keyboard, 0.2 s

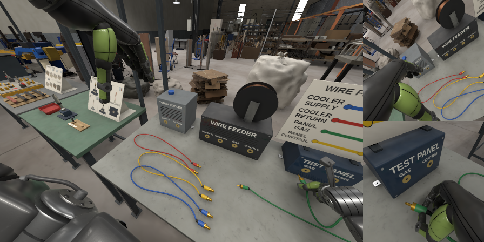R 520 535 244, -12 84 53, 99 13 1, 3, tips 18 34 106, 18 59 108, 6 45 62, -10 43 56, -22 42 51. L -105 93 243, 0 100 0, -47 0 -88, 96, tips 15 12 123, 21 -106 124, 4 -106 125, -13 -107 122, -28 -104 102. Base. Camera 599, 0 61 79, 100 0 0

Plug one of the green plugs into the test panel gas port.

R> d16 f5 w1 k1 e8 j1 x3
